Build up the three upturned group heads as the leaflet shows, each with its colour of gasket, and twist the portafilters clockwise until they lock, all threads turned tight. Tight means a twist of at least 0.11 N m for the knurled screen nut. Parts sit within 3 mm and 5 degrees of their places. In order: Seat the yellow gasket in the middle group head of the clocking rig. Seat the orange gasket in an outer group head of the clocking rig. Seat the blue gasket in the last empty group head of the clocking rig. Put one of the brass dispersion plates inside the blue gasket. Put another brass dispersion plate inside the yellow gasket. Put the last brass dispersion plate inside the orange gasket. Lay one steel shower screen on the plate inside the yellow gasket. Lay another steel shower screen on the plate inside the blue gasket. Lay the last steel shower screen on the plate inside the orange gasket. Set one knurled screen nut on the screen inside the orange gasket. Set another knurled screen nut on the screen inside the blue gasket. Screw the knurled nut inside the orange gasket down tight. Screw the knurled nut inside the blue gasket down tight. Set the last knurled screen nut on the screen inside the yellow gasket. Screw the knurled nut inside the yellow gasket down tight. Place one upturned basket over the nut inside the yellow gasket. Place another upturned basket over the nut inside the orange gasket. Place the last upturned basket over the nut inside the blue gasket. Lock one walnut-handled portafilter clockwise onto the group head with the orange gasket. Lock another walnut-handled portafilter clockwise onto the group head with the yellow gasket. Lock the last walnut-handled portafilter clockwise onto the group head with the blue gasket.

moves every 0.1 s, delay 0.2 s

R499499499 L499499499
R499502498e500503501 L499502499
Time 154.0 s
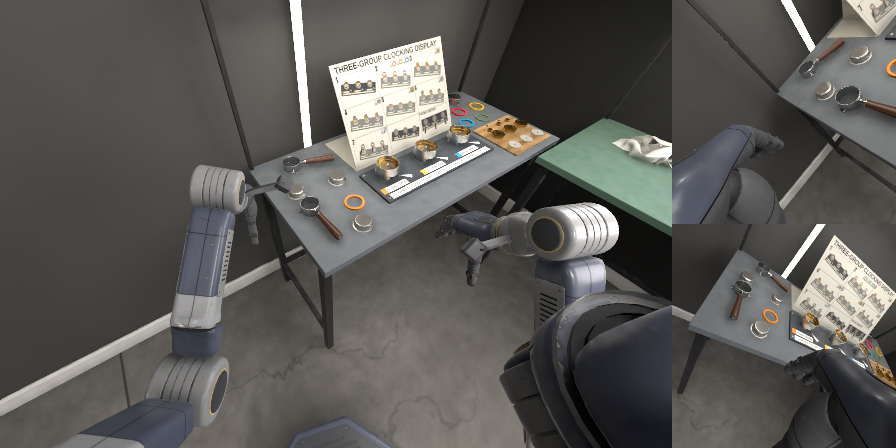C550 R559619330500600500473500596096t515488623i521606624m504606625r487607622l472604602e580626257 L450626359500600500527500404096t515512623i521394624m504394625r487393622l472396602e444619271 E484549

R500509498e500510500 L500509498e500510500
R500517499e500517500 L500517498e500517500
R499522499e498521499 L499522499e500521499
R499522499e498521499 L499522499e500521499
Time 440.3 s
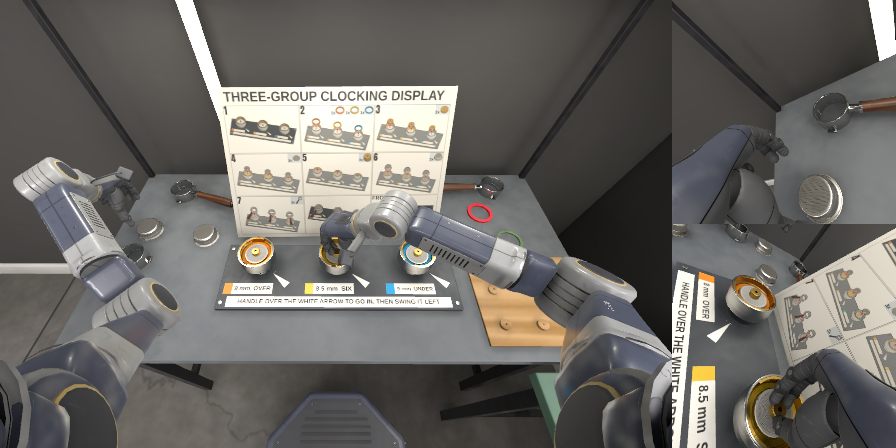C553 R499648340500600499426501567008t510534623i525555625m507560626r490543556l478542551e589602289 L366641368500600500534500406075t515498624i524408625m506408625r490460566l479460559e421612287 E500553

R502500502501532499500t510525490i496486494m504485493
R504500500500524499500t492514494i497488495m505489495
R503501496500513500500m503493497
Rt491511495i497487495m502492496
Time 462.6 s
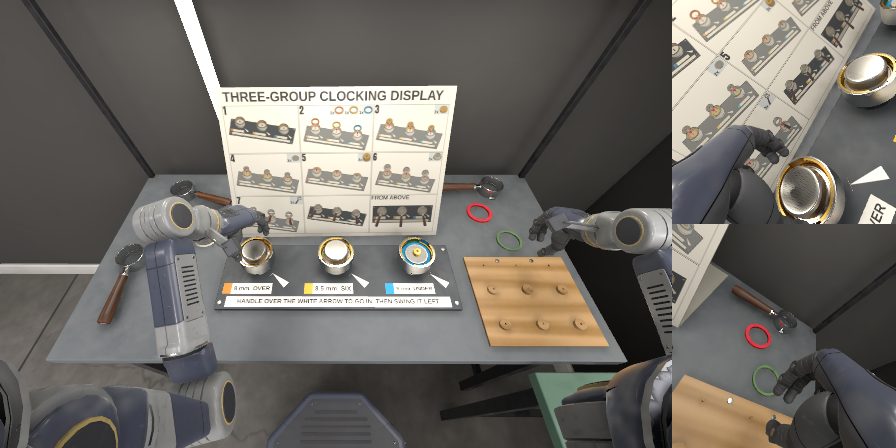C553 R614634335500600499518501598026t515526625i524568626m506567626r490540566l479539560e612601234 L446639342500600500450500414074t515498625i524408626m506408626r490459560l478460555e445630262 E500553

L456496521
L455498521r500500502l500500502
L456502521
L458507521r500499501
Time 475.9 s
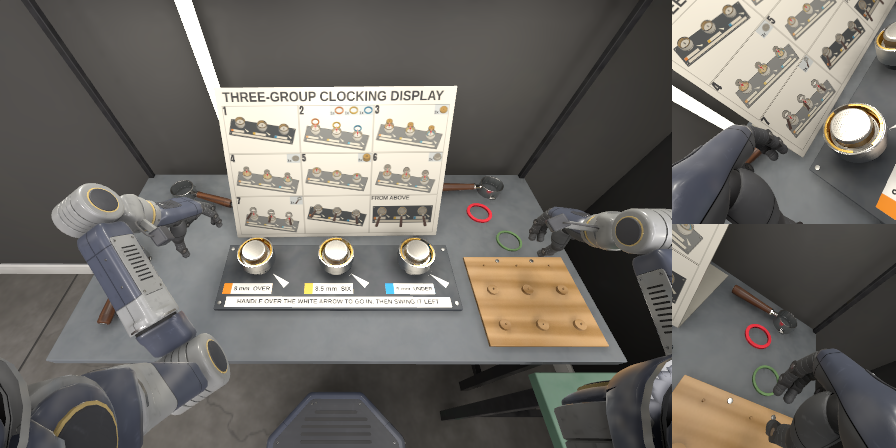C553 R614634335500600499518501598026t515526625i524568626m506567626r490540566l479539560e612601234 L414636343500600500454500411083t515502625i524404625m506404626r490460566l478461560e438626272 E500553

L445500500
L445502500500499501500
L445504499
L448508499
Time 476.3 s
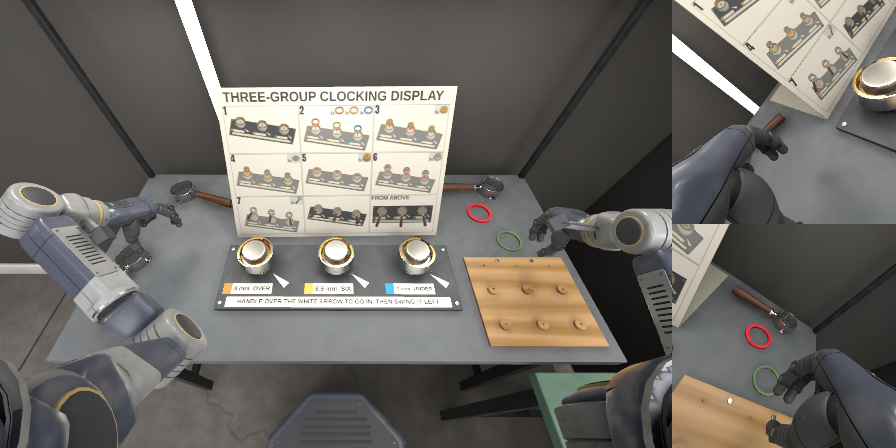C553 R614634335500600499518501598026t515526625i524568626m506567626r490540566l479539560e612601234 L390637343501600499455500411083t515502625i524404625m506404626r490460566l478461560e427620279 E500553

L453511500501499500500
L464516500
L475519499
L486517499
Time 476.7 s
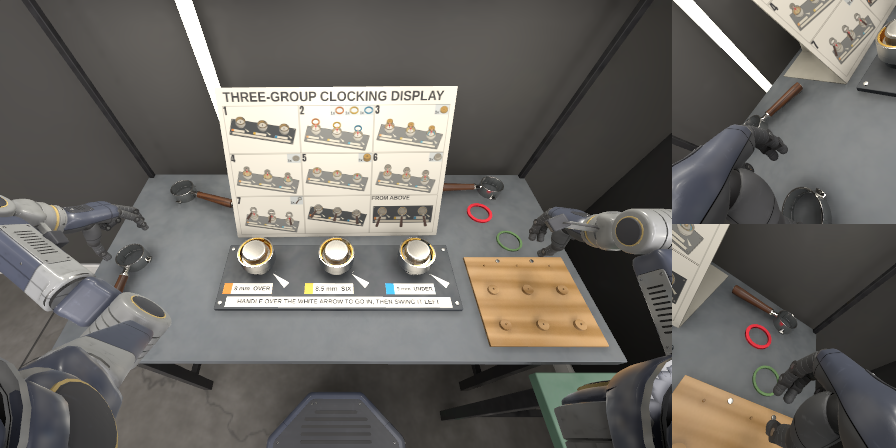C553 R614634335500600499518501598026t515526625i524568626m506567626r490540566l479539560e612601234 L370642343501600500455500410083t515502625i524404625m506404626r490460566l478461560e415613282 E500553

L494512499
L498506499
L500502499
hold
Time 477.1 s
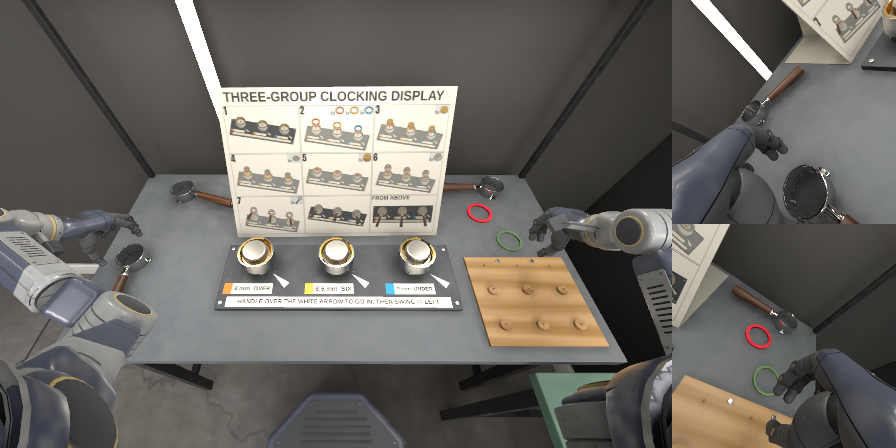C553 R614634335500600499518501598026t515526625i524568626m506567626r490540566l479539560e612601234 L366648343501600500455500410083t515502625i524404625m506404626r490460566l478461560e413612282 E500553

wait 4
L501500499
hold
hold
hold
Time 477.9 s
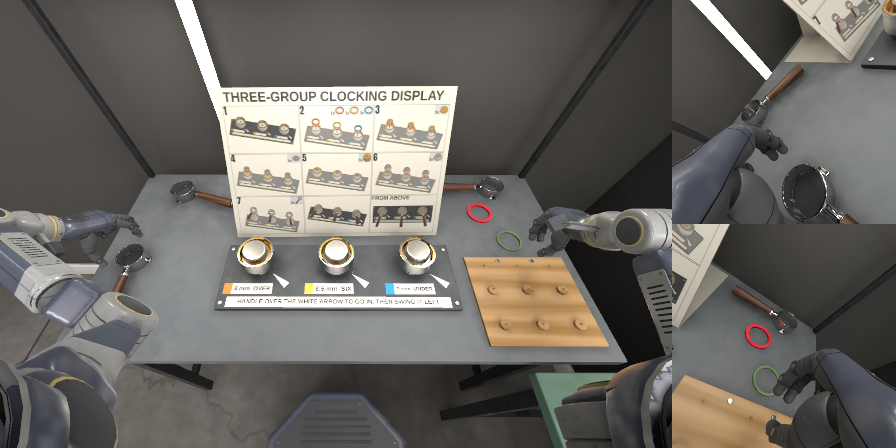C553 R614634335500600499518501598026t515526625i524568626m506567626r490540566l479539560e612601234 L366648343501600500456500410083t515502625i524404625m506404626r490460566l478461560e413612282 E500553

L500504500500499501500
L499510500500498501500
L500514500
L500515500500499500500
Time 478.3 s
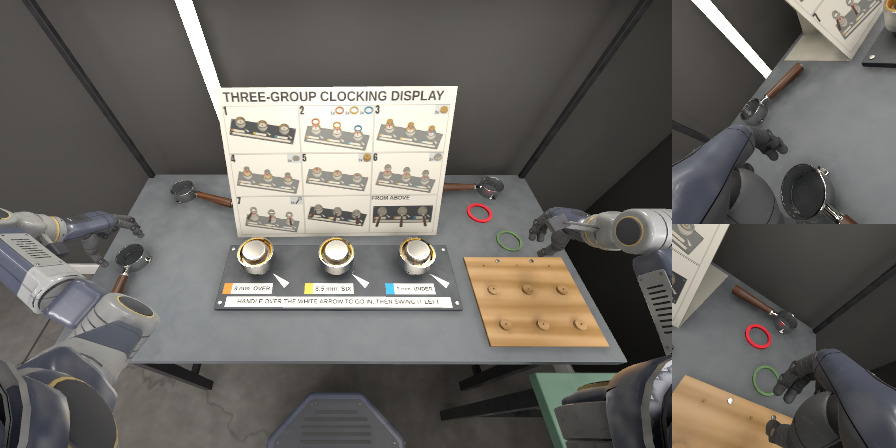C553 R614634335500600499518501598026t515526625i524568626m506567626r490540566l479539560e612601234 L366650343500600500457500410083t515502625i524404625m506404626r490460566l478461560e414613281 E500553

L500514499
L500512499
L500509499
L500506499
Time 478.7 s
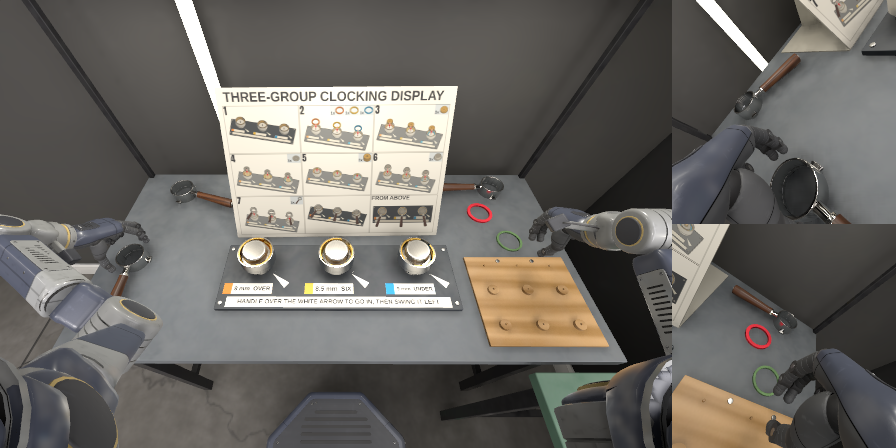C553 R614634335500600499518501598026t515526625i524568626m506567626r490540566l479539560e612601234 L366657344500600500458500409083t515502625i524404625m506404626r490460566l478461560e414614280 E500553

L500503499
hold
hold
Lt500497500i500504500m500503500
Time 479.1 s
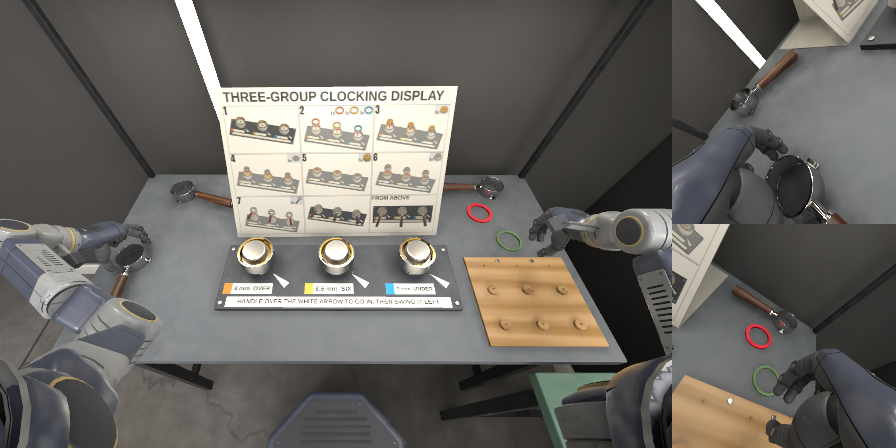C553 R614634335500600499518501598026t515526625i524568626m506567626r490540566l479539560e612601234 L366659344500600500458500409082t515502625i524405625m506404626r490460566l478461560e414614280 E500553

Lt500496500i500505500m500504500
Lt500496500i500505500
Lt500496500i500505500m500504500
Lt500496500i500505500m500504500
Li500505500m500504500
Lt500496500i500505500m500505500
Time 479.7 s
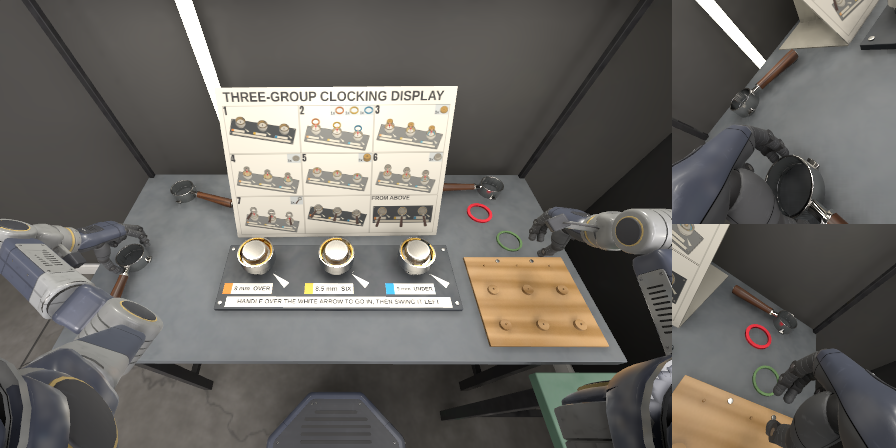C553 R614634335500600499518501598026t515526625i524568626m506567626r490540566l479539560e612601234 L366659344500600500458500409071t515496625i524412625m506410626r490460566l478461560e414614280 E500553

Li500505500m500505500
Lt500496500i499500500m500505500
Lt500501500m500505500
Lt500494500i500504500m500503499
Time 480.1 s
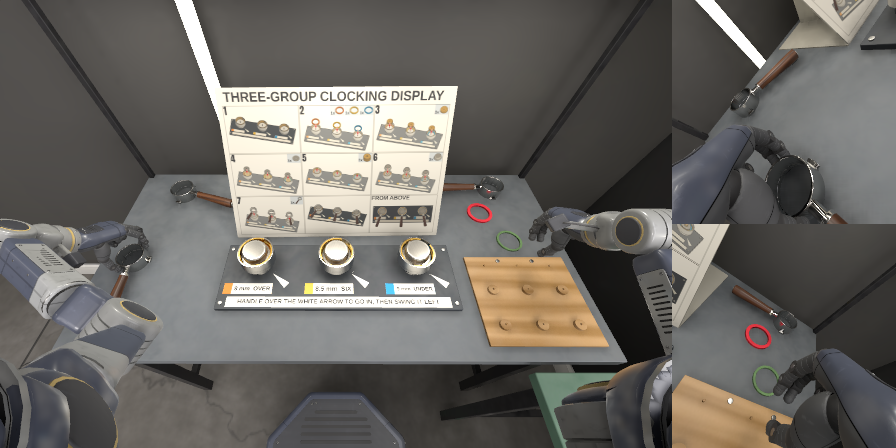C553 R614634335500600499518501598026t515526625i524568626m506567626r490540566l479539560e612601234 L366659344500600500458500409065t515494625i523414625m506415626r490460566l478461560e414614280 E500553

Lt501476498i500514500m500511498r500499498l501499498
Lt502459492i499521498m500518495r500500497
Lt503455489i498523497m500521494l501499497
Lt504455488i498524496m499523494r500500497
Lt504455488i498525496r500500497l500500498
Lr500500497l500500498
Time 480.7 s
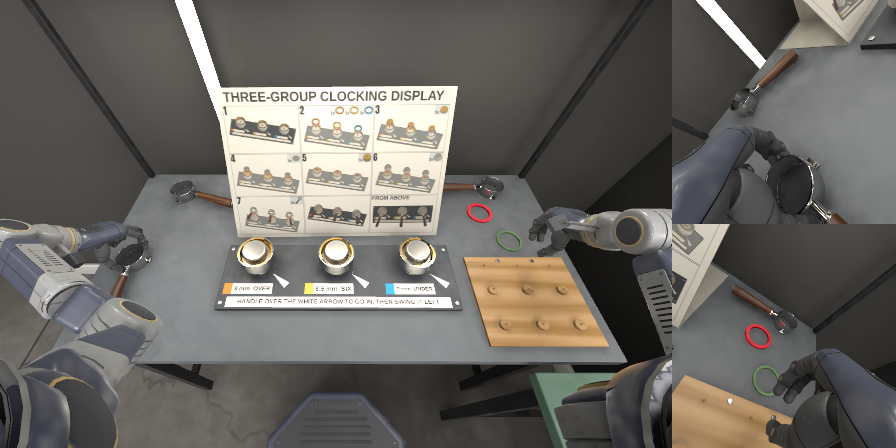C553 R614634335500600499518501598026t515526625i524568626m506567626r490540566l479539560e612601234 L366659344500600500458500409060t515491625i524416626m506416625r490460563l479460557e414614280 E500553

Lm500523494r500500497l500500498
hold
L500499499r500499497l500499498
L500497499
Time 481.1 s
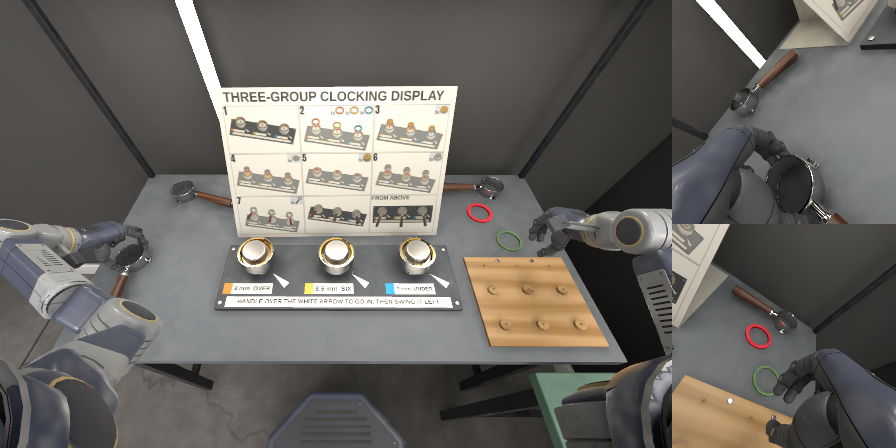C553 R614634335500600499518501598026t515526625i524568626m506567626r490540566l479539560e612601234 L366659344500600500458500409060t515491625i524416626m506417625r490460559l479460554e414614280 E500553

L500495499
L500490499r499499498l500499498
L500484499
L500476499
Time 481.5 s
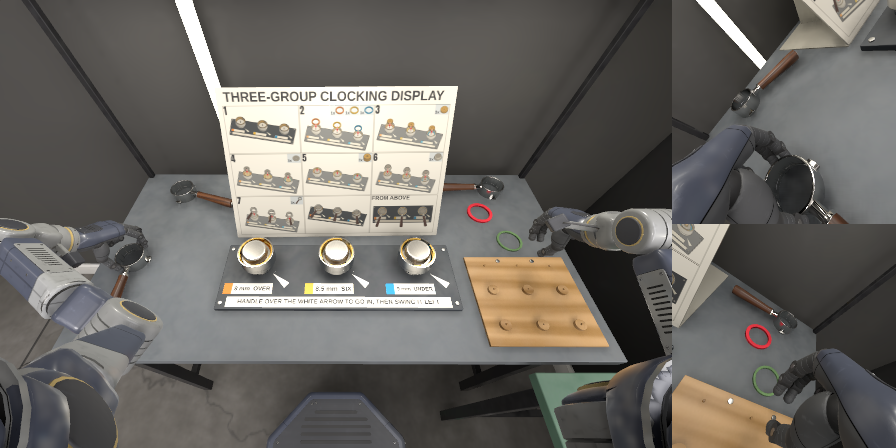C553 R614634335500600499518501598026t515526625i524568626m506567626r490540566l479539560e612601234 L366657343500600500458500409060t515491625i524416626m506417625r490459557l479459552e414614280 E500553

L501470499t504455488r500498499
L501469499
L500473500
L500480500
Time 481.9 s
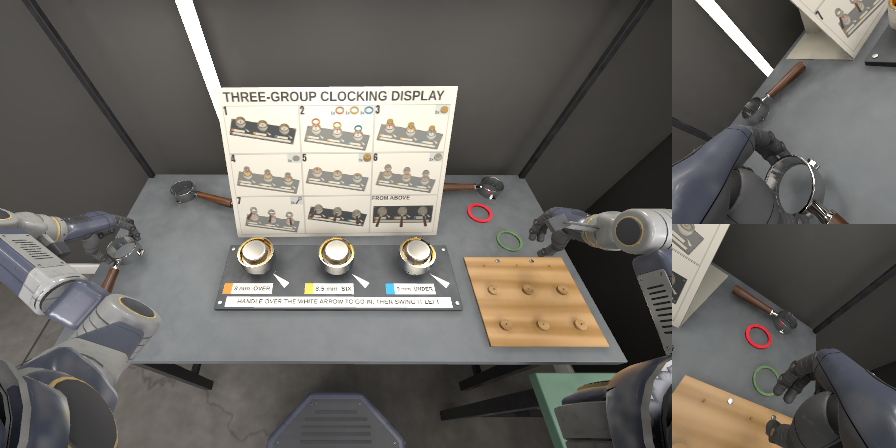C553 R614634335500600499518501598026t515526625i524568626m506567626r490540566l479539560e612601234 L366646343500600500458500409060t515491625i524416626m506417625r490457556l478458551e413613282 E500553

L500486499
L500492498
L500496499
hold
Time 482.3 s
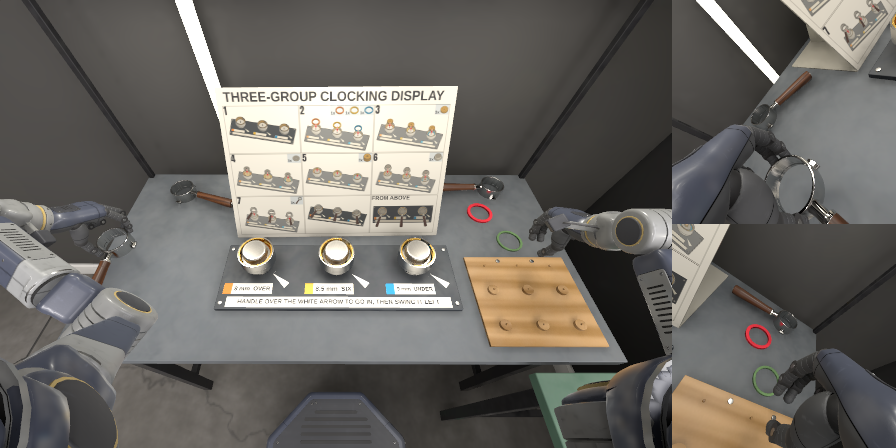C553 R614634335500600499518501598026t515526625i524568626m506567626r490540566l479539560e612601234 L366640343500600500458500409060t515491625i524416626m506417625r490457556l478458551e412611283 E500553

hold
L504492499499498500500
L509486498499495500500
L519484498500493500500
L530485498499491500500
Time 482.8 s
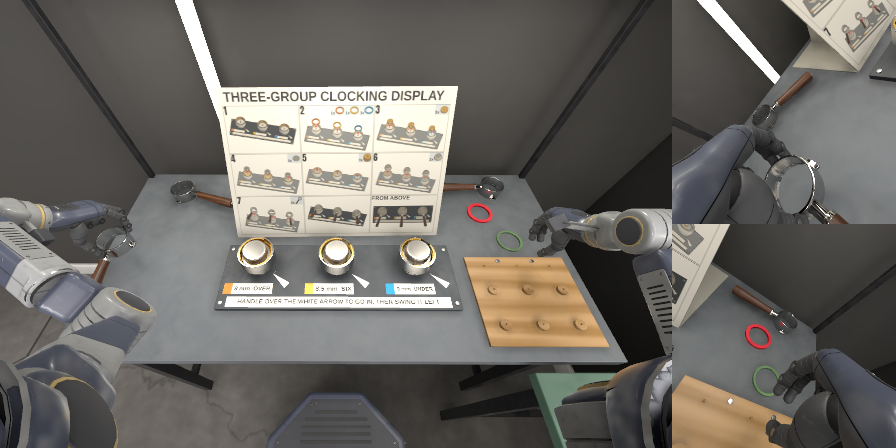C553 R614634335500600499518501598026t515526625i524568626m506567626r490540566l479539560e613601234 L367638344500600500460499408060t515491625i524416626m506417625r490457556l478458551e414612283 E500553

L541487498499489500500t505455488i497525496
L548490498499487500500e537520491
L551494498499486500500e538520488
L551496498499486500500
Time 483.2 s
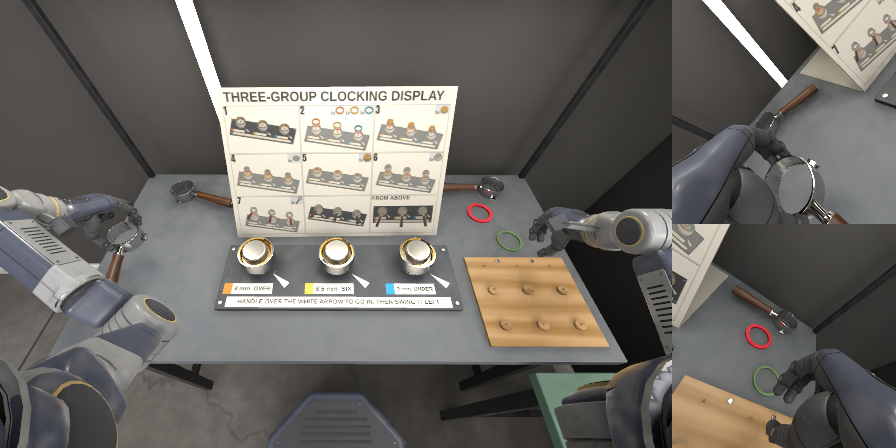C553 R614634335500600499518501598026t515526625i524568626m506567626r490540566l479539560e612601234 L381633343499600499474499403060t516491625i524416626m506417625r490457556l478458551e427620280 E500553

L551497497498487500500
L551497497498487500500
L552498498499486500500
L552499498499486500500
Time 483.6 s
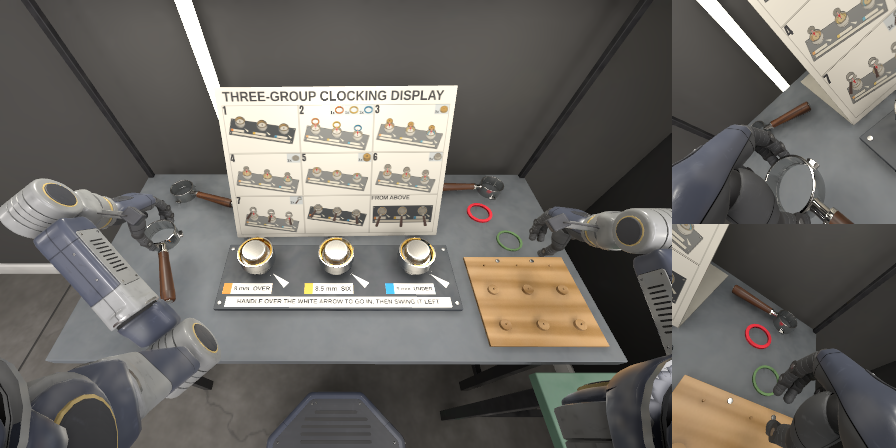C553 R614634335500600499518501598026t515526625i524568626m506567626r490540566l479539560e612601234 L404631342499600497495497400060t517491625i523416626m506417625r490457556l478458551e440627271 E500553

L551500498499486500500
L550500498499486500500
L548501498499487500500
L544502498499488500500t502455488m501522495
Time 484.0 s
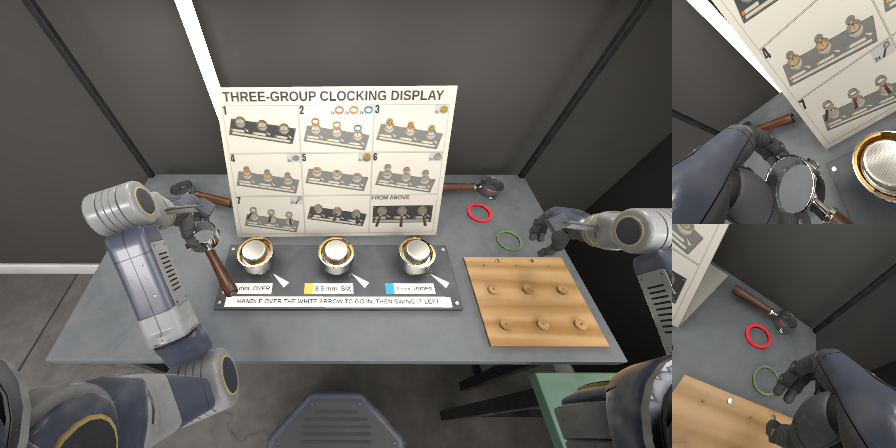C553 R614634335500600499518501598026t515526625i524568626m506567626r490540566l479539560e612601234 L427631342498600496517496401060t517491625i523416626m506417625r490457556l478458551e447630262 E500553

L536502498499490499500
L528503498499492499500
L519505498500495500500
L511506499500497500500
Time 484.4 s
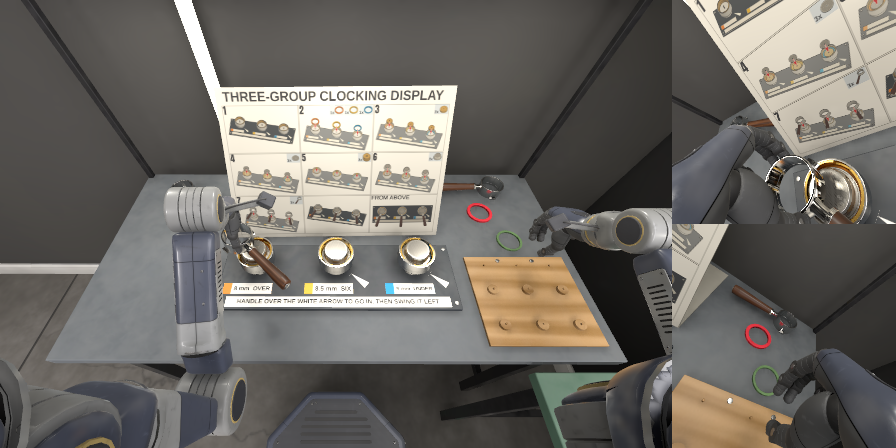C553 R614634335500600499518501598026t515526625i524568626m506567626r490540566l479539560e612601234 L445633341499600495533496406060t517491625i524416626m507417625r490457556l478458551e450631260 E500553

L504503499
L500499499500499499500
hold
hold
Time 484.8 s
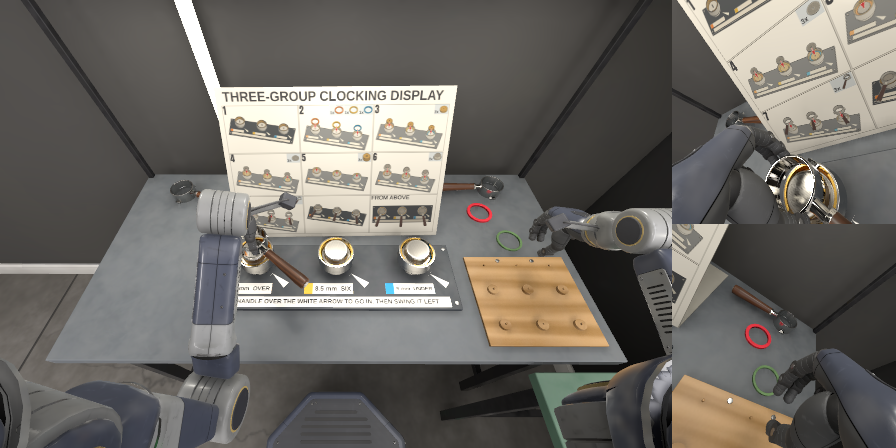C553 R614634335500600499518501598026t515526625i524568626m506567626r490540566l479539560e612601234 L450635341498600495537496407060t516491625i524416626m507417625r490457556l478458551e450631259 E500553

hold
hold
hold
L498499499
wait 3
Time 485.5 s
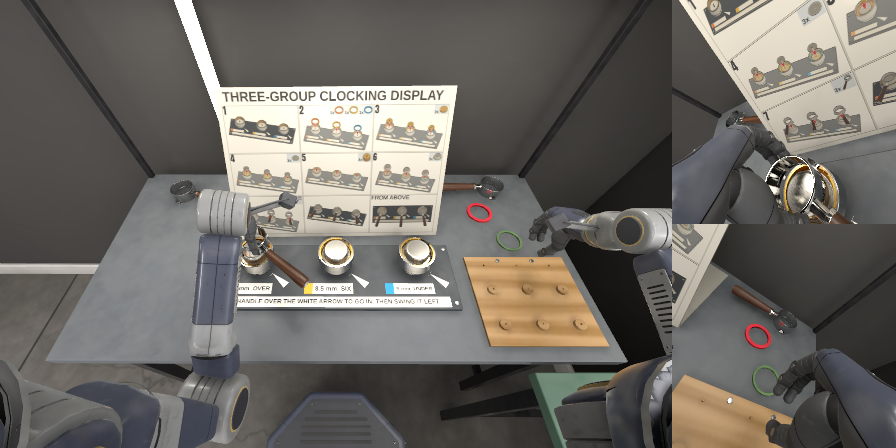C553 R614634335500600499518501598026t515526625i524568626m506567626r490540566l479539560e612601234 L449635341499600495538496407060t516491625i524416626m507417625r490457556l478458551e450631259 E500553

L499504498499501500500
L499509498499501501500t501455488
L499508499
L500504499
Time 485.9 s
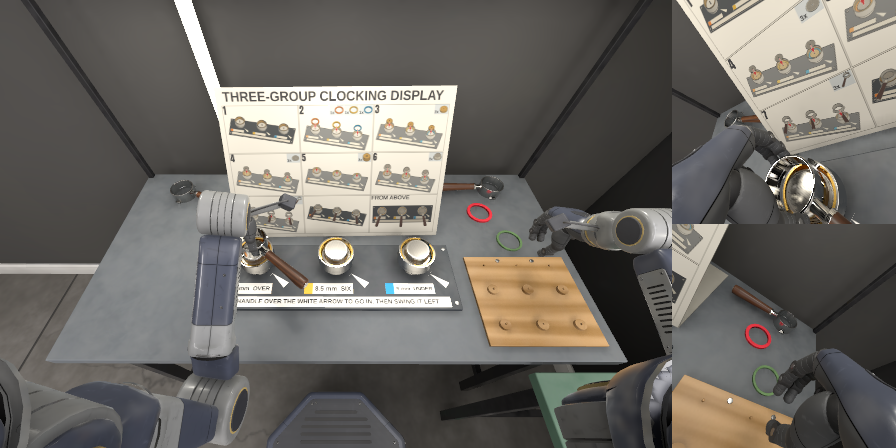C553 R614634335500600499518501598026t515526625i524568626m506567626r490540566l479539560e612601234 L449637341498600494537495407060t516491625i524416626m507417625r490457556l478458551e450631257 E500553

L500502499
L499502499
L498501498
L498500498
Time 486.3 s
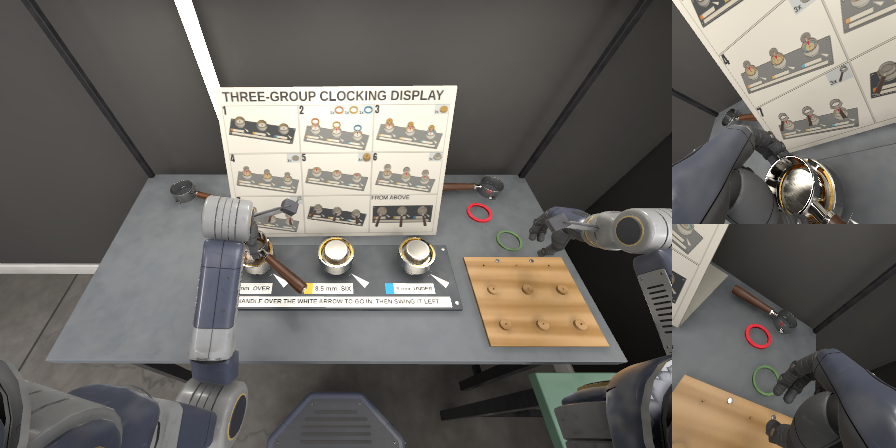C553 R614634335500600499518501598026t515526625i524568626m506567626r490540566l479539560e612601234 L449639341498600494537496407060t514491625i524416626m507417626r490457556l478458551e450631256 E500553

L498499497t504455488
L498499497
L498499498
L498500499
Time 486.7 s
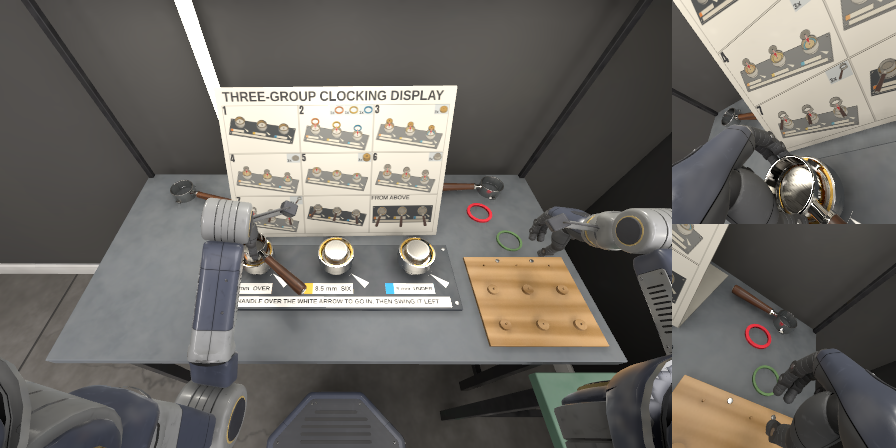C553 R614634335500600499518501598026t515526625i524568626m506567626r490540566l479539560e612601234 L449640340498600494537496407060t514491625i524416626m507417626r490457556l478458551e450632255 E500553

L499503499
L499504499t505455488
L500503500
L501502501
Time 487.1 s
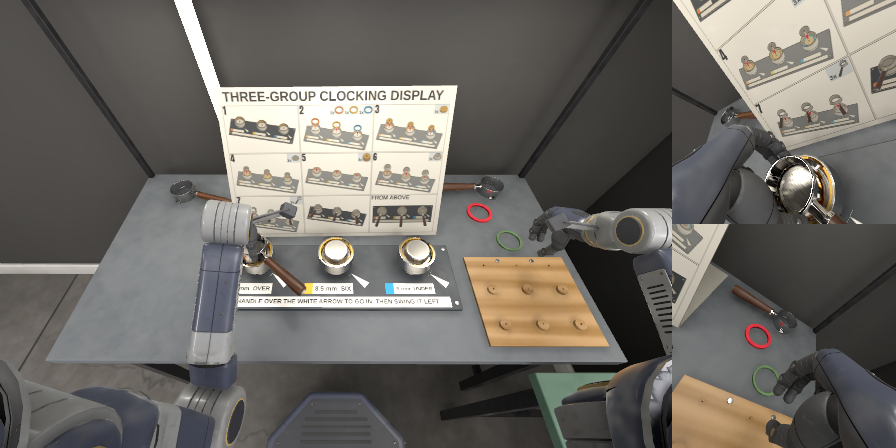C553 R614634335500600499518501598026t515526625i524568626m506567626r490540566l479539560e612601234 L449641340498600494537495407060t515491625i524416626m507417626r490457556l478458551e449632254 E500553

L500502500501500499500
L499503498502500498500
L498503497503500497500
L497503496504500497500
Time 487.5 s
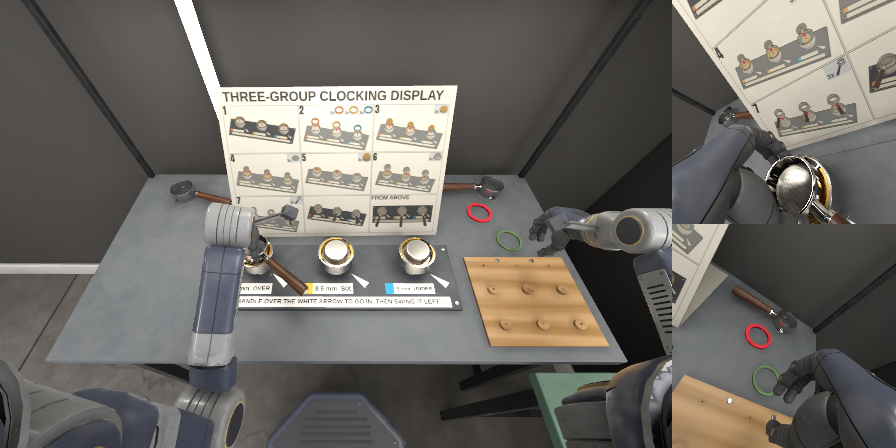C553 R614634335500600499518501598026t515526625i524568626m506567626r490540566l479539560e612601234 L449643341499600496537496407060t516491625i524416626m507417626r490457556l478458551e449632253 E500553

L497502497503500497500
L498502498502500497500
hold
hold
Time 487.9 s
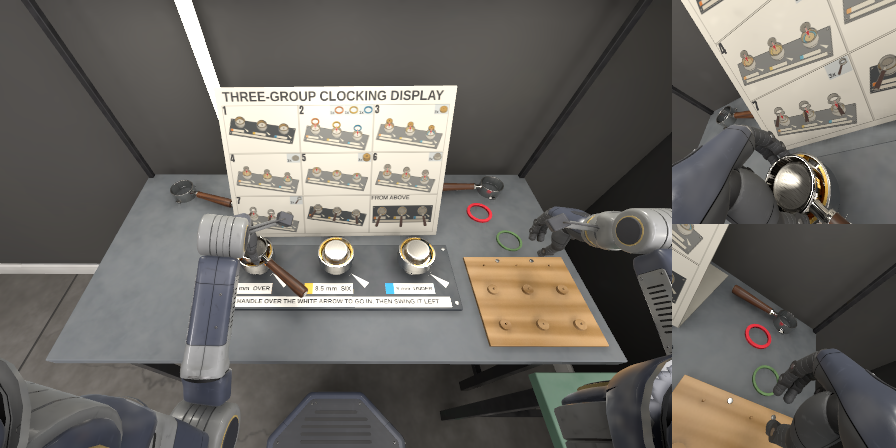C553 R614634335500600499518501598026t515526625i524568626m506567626r490540566l479539560e612601234 L449645340503600500537499407060t516491625i524416626m507417626r490457556l478458551e448633248 E500553

hold
L499500499500504500500
L499500499501509500500
L499500499500513500500
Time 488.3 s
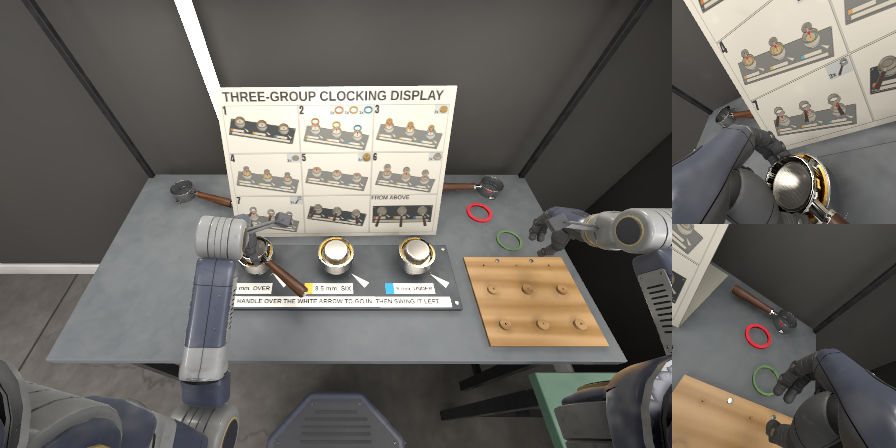C553 R614634335500600499518501598026t515526625i524568626m506567626r490540566l479539560e612601234 L449645340503600500534499406060t516491625i524416626m507417626r490457556l478458551e448633248 E500553

L498500499500516500500
L498500499500518499500
L499500499500519499500
L499500499500519500500
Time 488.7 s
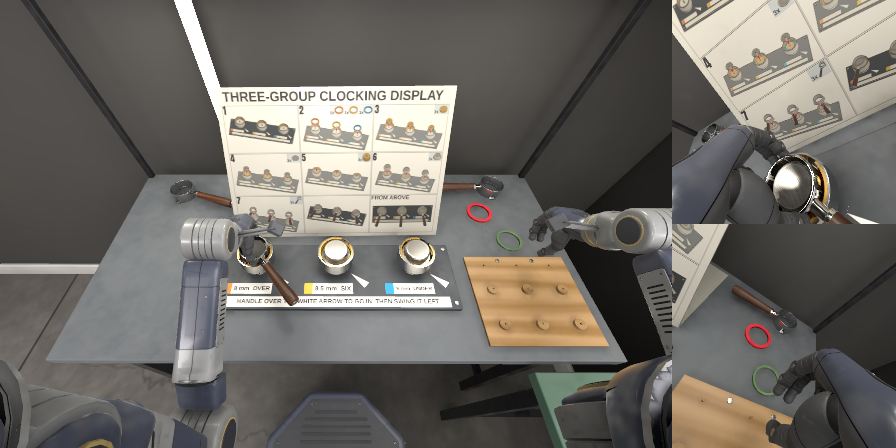C553 R614634335500600499518501598026t515526625i524568626m506567626r490540566l479539560e612601234 L448645340503600500512499401060t517491625i524416626m507417626r490457556l478458551e447633248 E500553

L499500499500518500500
L499500500500518499500
L499500500500518499500
L499500499500518500500
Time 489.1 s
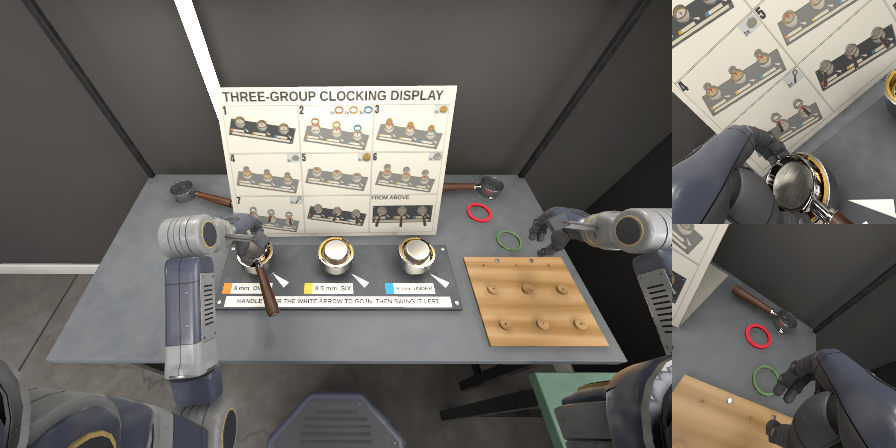C553 R614634335500600499518501598026t515526625i524568626m506567626r490540566l479539560e612601234 L449645340503600499483499401060t517491625i524416626m507417626r490457556l478458551e447632250 E500553

L499500499500518500500
L499500499500518500500
L499500499500519500500
L499500499500519499500
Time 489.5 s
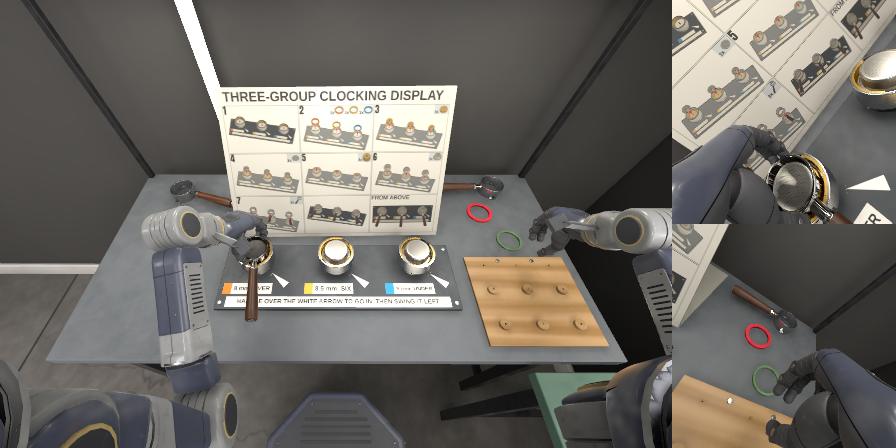C553 R614634335500600499518501598026t515526625i524568626m506567626r490540566l479539560e612601234 L449645340503600498457499410060t517491625i524416626m507417626r490457556l478458551e447632255 E500553

L499500499500518499500
L499500499500518500500
L499500499500518500500
L499500499500518500500
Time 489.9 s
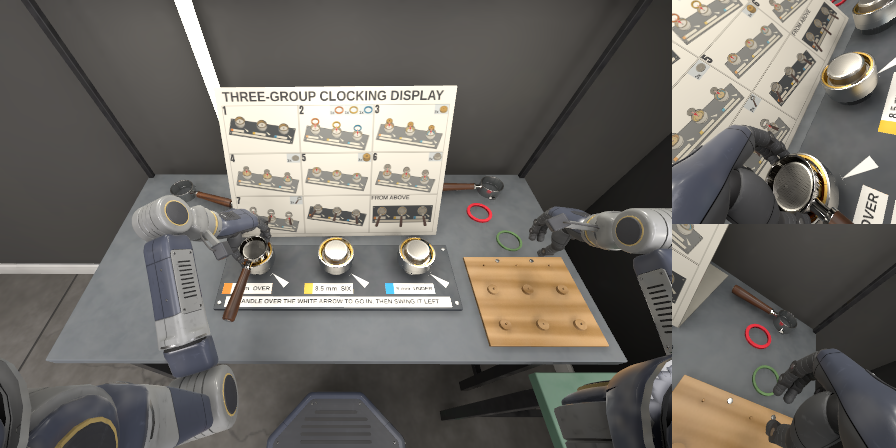C553 R614634335500600499518501598026t515526625i524568626m506567626r490540566l479539560e612601234 L449645341502600497433500425060t517491625i524416626m507417626r490457556l478458551e446631261 E500553

L500500498500518500500t499455488i498525495m500521495
L500500497500514499500
L500499497500510499500t494455487
Lt492456487
